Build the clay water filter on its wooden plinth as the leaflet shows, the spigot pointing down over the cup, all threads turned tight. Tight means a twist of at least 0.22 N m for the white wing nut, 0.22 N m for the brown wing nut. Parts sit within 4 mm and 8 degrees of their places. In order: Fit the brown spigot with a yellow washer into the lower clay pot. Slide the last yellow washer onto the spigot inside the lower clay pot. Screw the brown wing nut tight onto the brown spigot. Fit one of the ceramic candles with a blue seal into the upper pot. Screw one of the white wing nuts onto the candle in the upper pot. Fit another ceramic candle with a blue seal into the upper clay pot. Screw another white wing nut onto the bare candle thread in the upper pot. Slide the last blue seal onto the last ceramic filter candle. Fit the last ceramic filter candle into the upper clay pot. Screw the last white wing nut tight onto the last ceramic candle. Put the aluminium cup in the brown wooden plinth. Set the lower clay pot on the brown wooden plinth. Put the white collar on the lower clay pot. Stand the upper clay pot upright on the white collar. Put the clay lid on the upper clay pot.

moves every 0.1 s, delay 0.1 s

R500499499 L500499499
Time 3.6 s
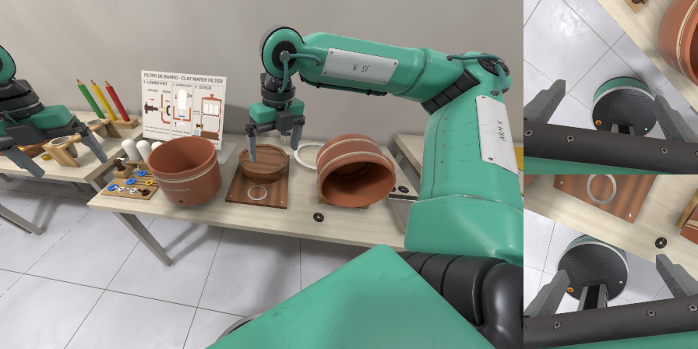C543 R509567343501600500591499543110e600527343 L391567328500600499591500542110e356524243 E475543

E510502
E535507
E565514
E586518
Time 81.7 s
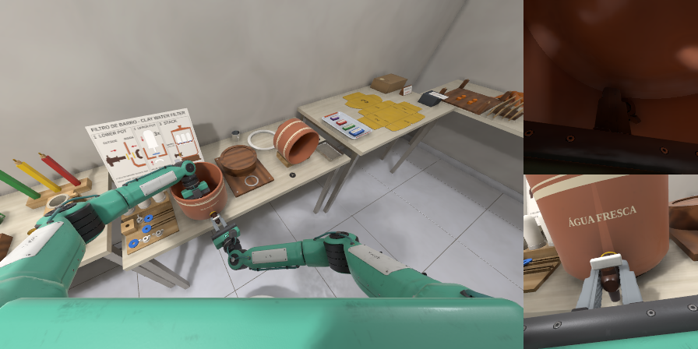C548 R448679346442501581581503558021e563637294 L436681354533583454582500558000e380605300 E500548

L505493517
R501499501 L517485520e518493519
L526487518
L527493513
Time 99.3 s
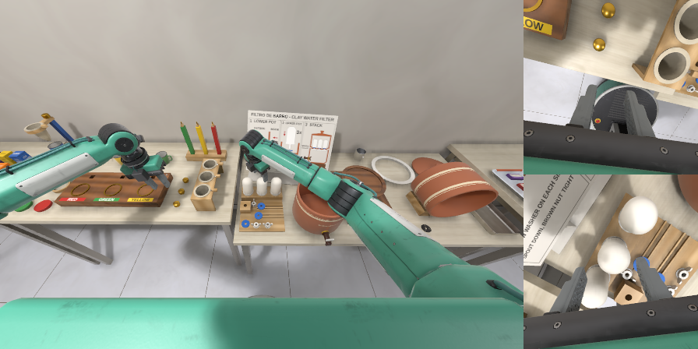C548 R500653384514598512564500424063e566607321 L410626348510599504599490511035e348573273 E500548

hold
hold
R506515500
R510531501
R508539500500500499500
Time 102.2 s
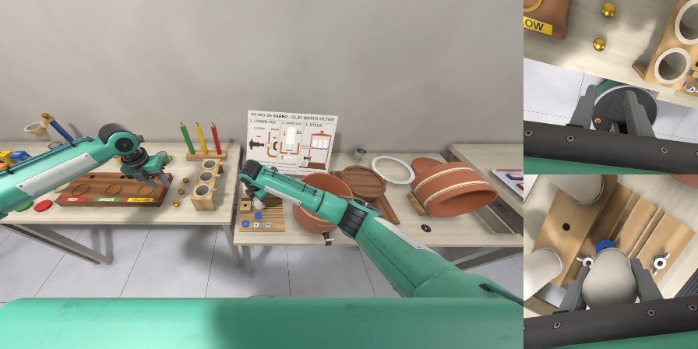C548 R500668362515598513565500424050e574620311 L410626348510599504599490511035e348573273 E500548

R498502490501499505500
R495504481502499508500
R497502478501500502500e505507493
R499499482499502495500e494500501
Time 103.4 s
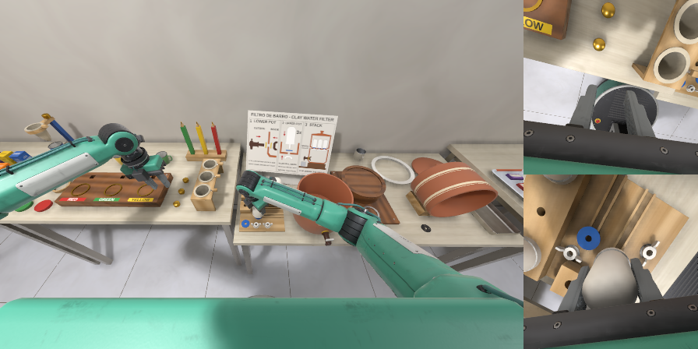C548 R498673353515598512564500423050e574624308 L410626348510599504599490511035e348573273 E500548

R501502500
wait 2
R501501500
R501500500
hold
R501500501
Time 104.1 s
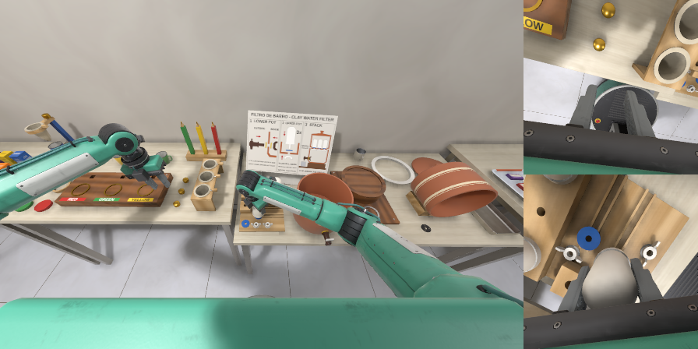C548 R498673354515598512564499423050e574624308 L410626348510599504599490511035e348573273 E500548

R501501501
R501502501
hold
hold
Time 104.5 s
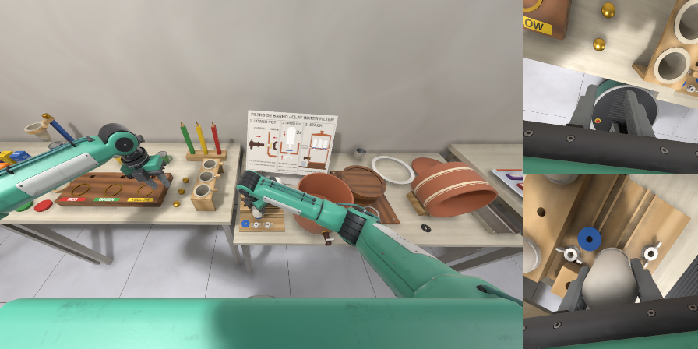C548 R498674354515598512564500423050e574624308 L410626348510599504599490511035e348573273 E500548

hold
R501501500
R501502500
R501502500
R501499500
R501483500
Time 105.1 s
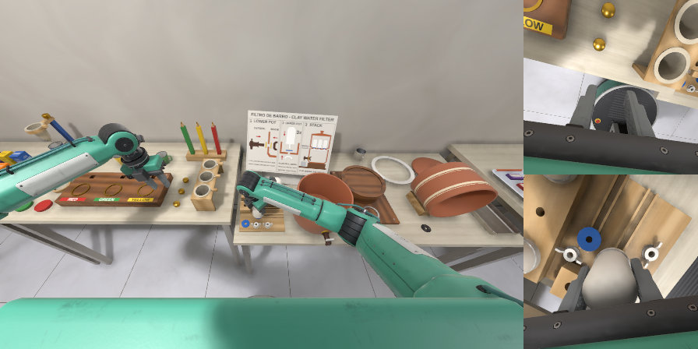C548 R498675354515598512564500423050e574624308 L410626348510599504599490511035e348573273 E500548

R501466499500500502500
R500462498500499512500e517494502
R501468495500498521500e531502492 L504499498499499499500
R507476490498500525500e538510481 L520503495494494496500
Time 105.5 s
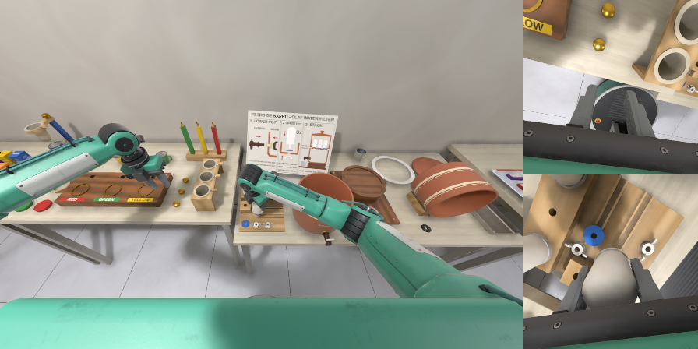C548 R498664354508599512564504424050e577623308 L410626348510599504599490511035e348573273 E500548

R514482485495504526500e540515473 L538508492488488493500
R521488480492509524500e541517466 L552510492483484493500
R525495474489512521500e539517461 L558510492481481495500
R527499469487513520500 L561510493482480499500
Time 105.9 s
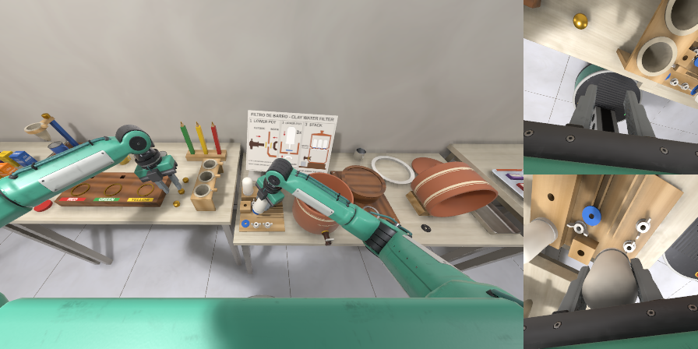C548 R503656348472596507555522419050e594628297 L423629346519598490595485528035e352578281 E500548

R527499465486513519500 L562510494483479503500
R525497462486513519500 L562511495486479508500
R522494461487513519500 L560512496490479513500e546513543
R520491461487512520500 L558516497494480517500e550510542
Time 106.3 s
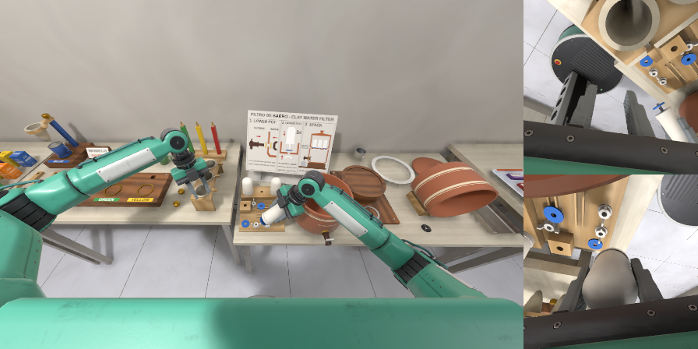C548 R513655334446584497531517407050e610635276 L449634344521594472581499558035e367587298 E500548

R518489463488512521500 L555520497498481519500e553510538
R518487467488512521500 L552528497503482520500
R519486470488512521500 L548534496507484521500
R521486476488513520500 L541540496512488519500
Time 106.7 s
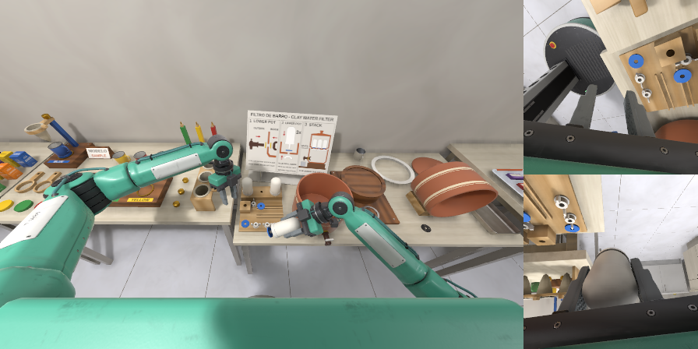C548 R520652320425566495512507401050e622636251 L470642343506595470562520576035e389592315 E500548

R522487482488514520500 L535545496517491517500
R523488487487513520500 L527548495521495517500
R523490490487513519500 L520547496522498516500e543515506
R521491492488512518500 L512539499520499514500e537511504
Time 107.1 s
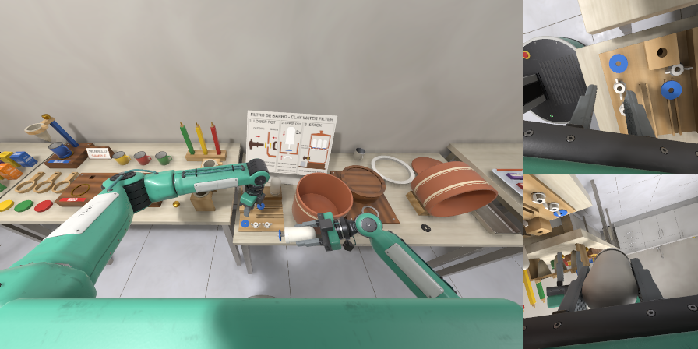C548 R531646311407537504491487401050e628632228 L488663342479597492541516590035e411599321 E500548

R517492493489511516500 L505528500517500512500
R513494493491509514500 L500521500511500508500
R509495493493507511500 L498517499505500504500
R504497495496504507500 L498509500
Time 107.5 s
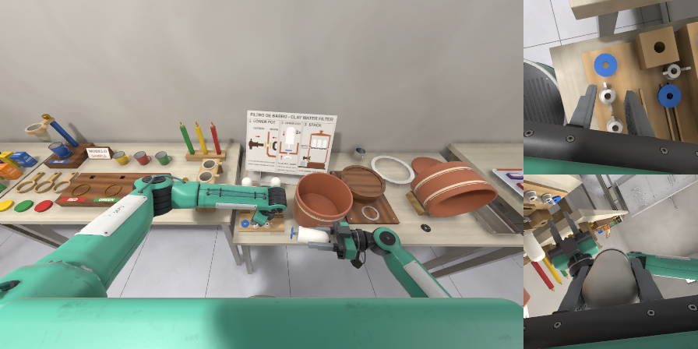C548 R539643308403518514481469407050e626631213 L492676341462592514539502592035e423603322 E500548

hold
hold
L499500499
hold
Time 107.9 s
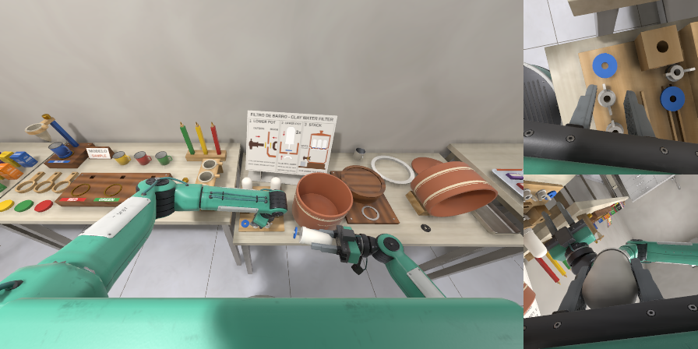C548 R541642307402510518479462410050e624631209 L492679342460590516538501592035e425605322 E500548

hold
R498498499
R496498498 L497499498
hold
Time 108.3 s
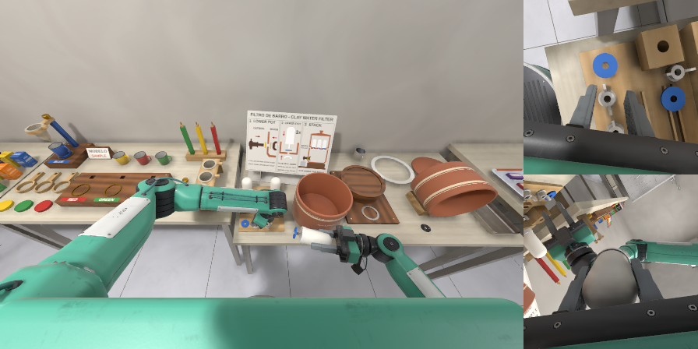C548 R541642307402510518479462410050e624631209 L491679342461591516538501592035e424605322 E500548

hold
hold
hold
L501509499501499500500
L502518498501497499500
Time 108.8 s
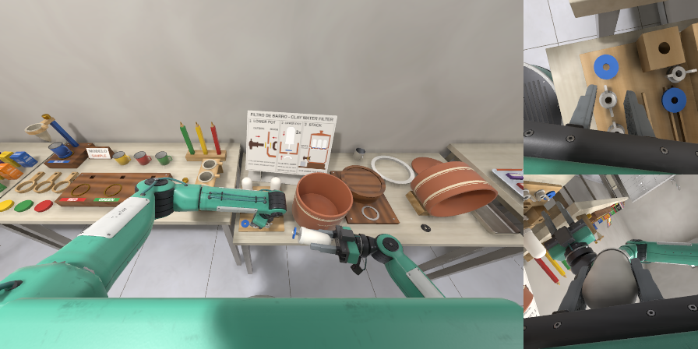C548 R540642307402510518479463410050e624631209 L491679341461591516538501592035e424605322 E500548

L501520498
L500515499e505505498
L499508499501500500500
L499502500501500500465
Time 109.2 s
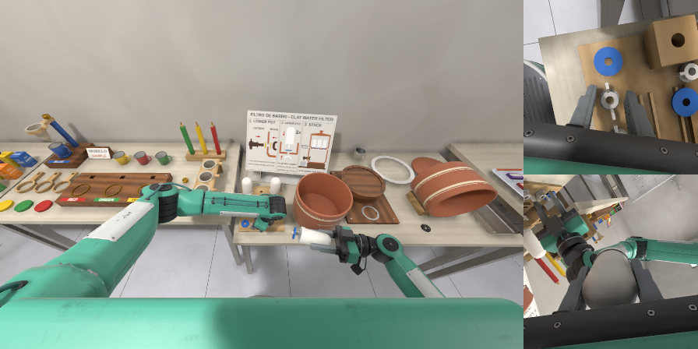C548 R540642307402510518479463410050e624631209 L492687341461591515536500593035e426608320 E500548

hold
L500499499
hold
L499496499
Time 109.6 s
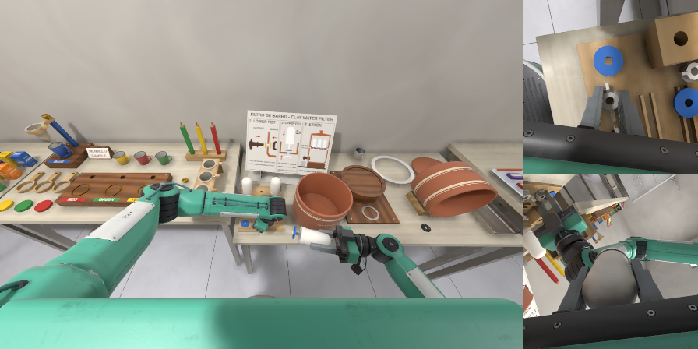C548 R540642307402510518479463410050e624631209 L492688341461591516536499593019e426608320 E500548

L499481499499500498500
L497465500498500495500
L486456501495499488500e460480503
L474456502492499482500e440478496
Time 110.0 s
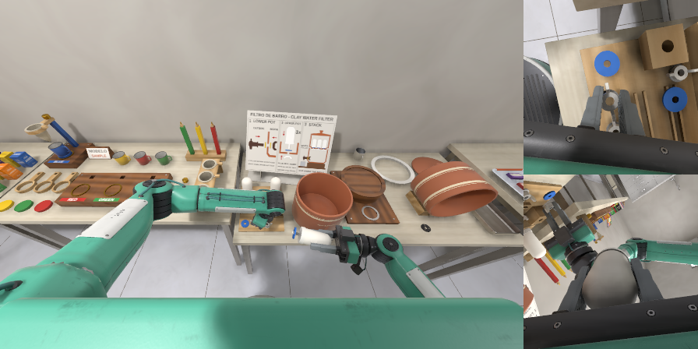C548 R540642307402510518479463410050e624631209 L491678341466593514536499593019e422606321 E500548

L466457503490498479500e431479487
L463458503489497478500e432481480
L464457501489497478500
L466455499489497477500
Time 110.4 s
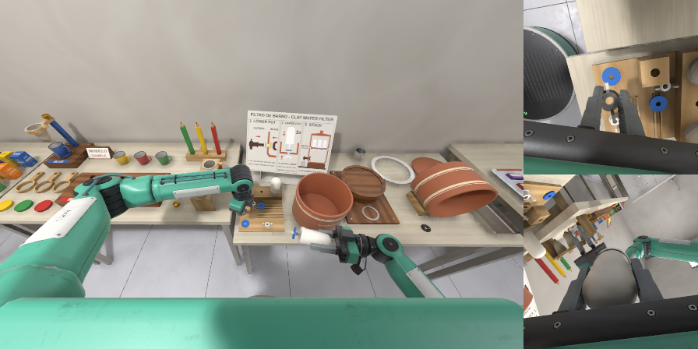C548 R540642307402510518479463410050e624631209 L477659343496600499533502594019e395597316 E500548

L467452498489497477500
L467452497489496477500
L467453498490496478500
L465453500491496479500
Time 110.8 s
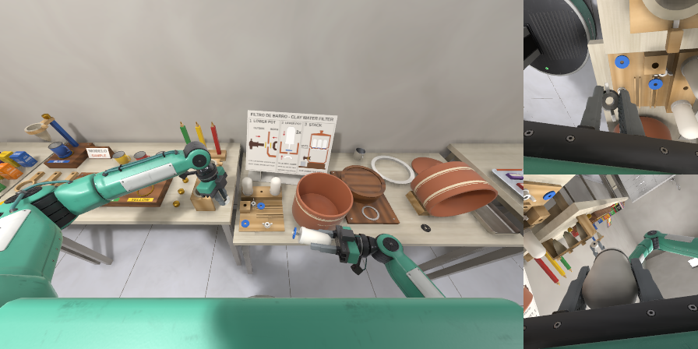C548 R540642307402510518479463410050e624631209 L465642342525596486530506595019e372590302 E500548

L464454501491496481500e469484469
L465456500491495482500e474483472
L470462500493496484500
L475470499495497486500
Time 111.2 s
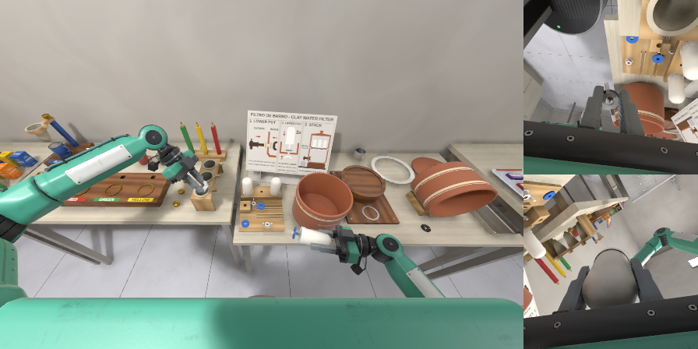C548 R540642307402510518479463410050e625631209 L448620343555580477526510596019e357583288 E500548

L486483499497498492500
L496494499
L501500499499500500500
hold
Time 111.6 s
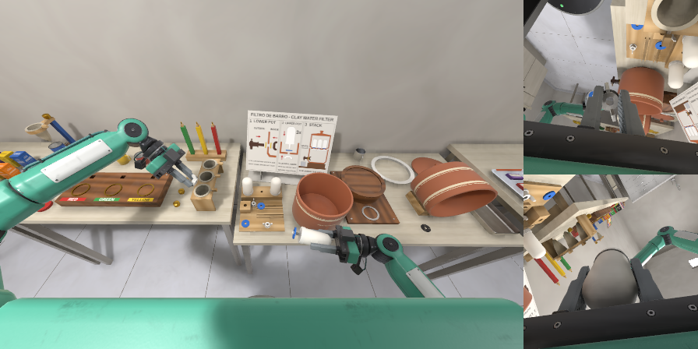C548 R540642307402510518479463410050e625632209 L443614343563573475525511596019e353581282 E500548

L501498500
L506487505
L513476512
L520467518
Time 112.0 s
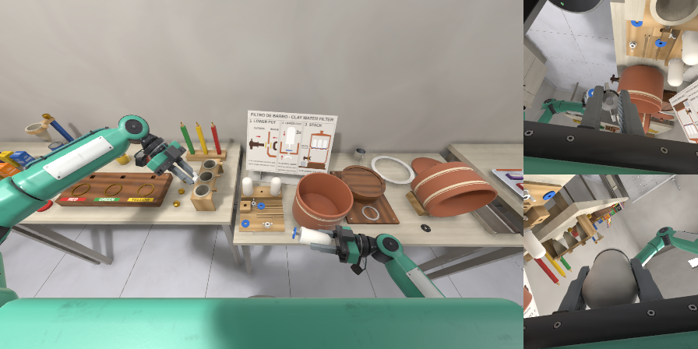C548 R540642307402510518479463410050e625632209 L445610345563573475525511596019e354581284 E500548

L523462520
L524458521
L523458521
L522462519
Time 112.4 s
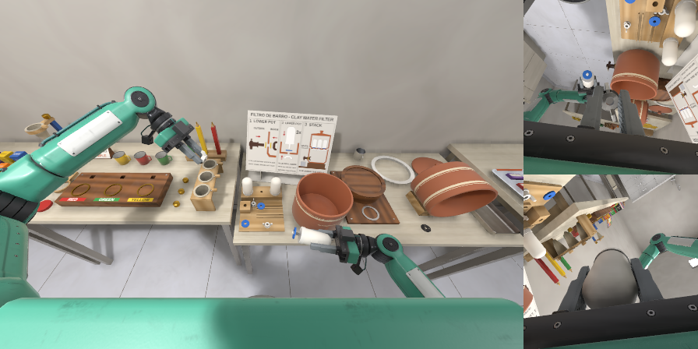C548 R540642307402510518479463410050e625631209 L454594354563573475525512596019e362578296 E500548

L520466517
L516471514
L513476511
L507486506
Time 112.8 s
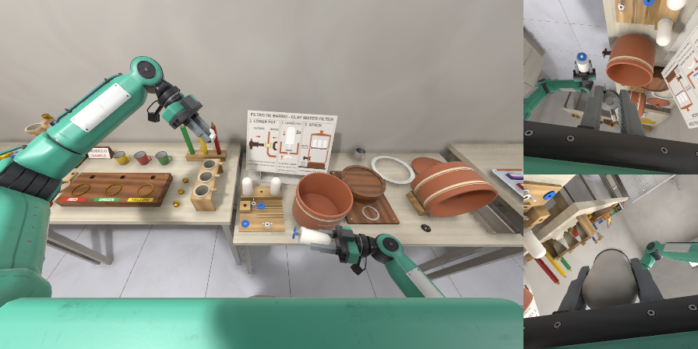C548 R540642307402510518479463410050e624631209 L462581361563573475525512596019e371573307 E500548

hold
hold
hold
L500499498 B502500498
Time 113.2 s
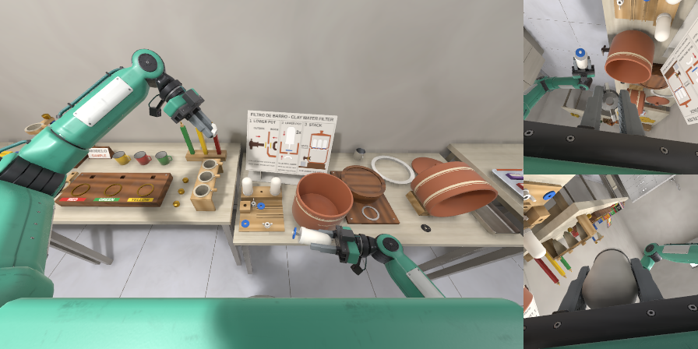C548 R540642307402510518479463410050e625631209 L463579362563573475525511596019e373572309 E500548

B507498491
B514496481
B521494471
B528493461
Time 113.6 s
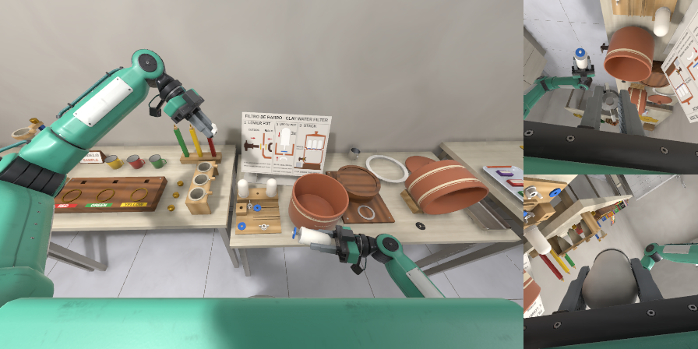C548 R540642307402511518479463410050e625632210 L463579363563573475525511596019e372572308 E500548

B535491452
B541489445
B546486437
B549485431
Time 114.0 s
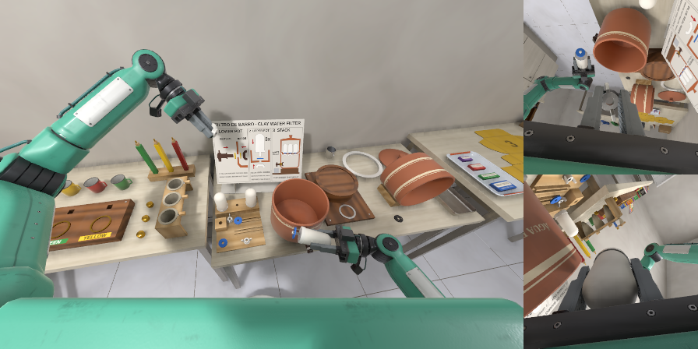C548 R540642307402511518479463410050e625632210 L463579363563573475525511596019e371572305 E500548

B553483426
B555483422
B557482421
B558482419
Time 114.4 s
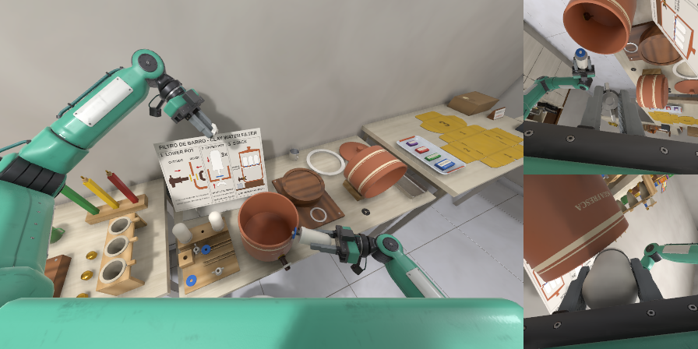C548 R540642307402511518479463410050e624631209 L463579362563573475525511596019e370572302 E500548

B557482420
B556482421
B554483424
B552484428
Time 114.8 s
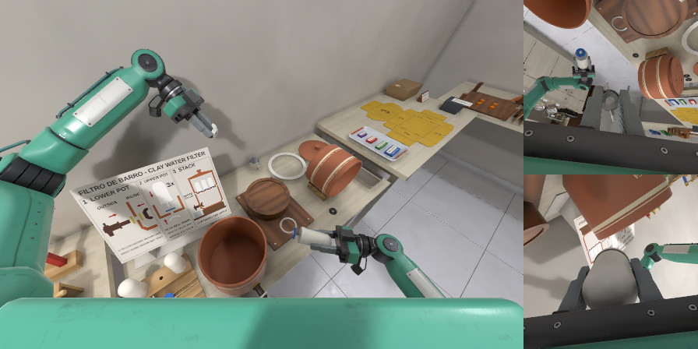C548 R540642306402510518479462410050e625631208 L463579362563573475525512596019e373572309 E500548

B547486434
B542487441
B537489448
R500499498500500500500 B531492457
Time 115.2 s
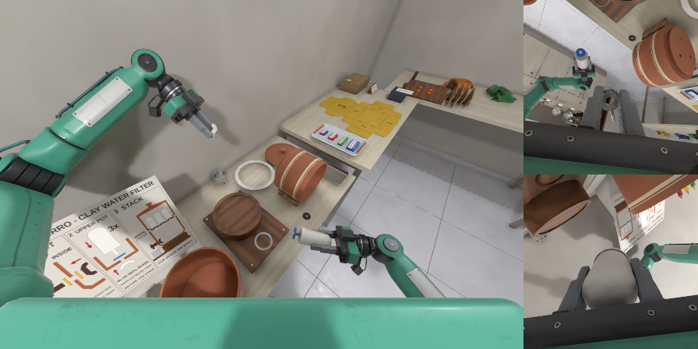C548 R540642306402510518479462410050e624631208 L463579362563573475525512596019e371571304 E500548

B525494466
B518495475
B510497486
hold
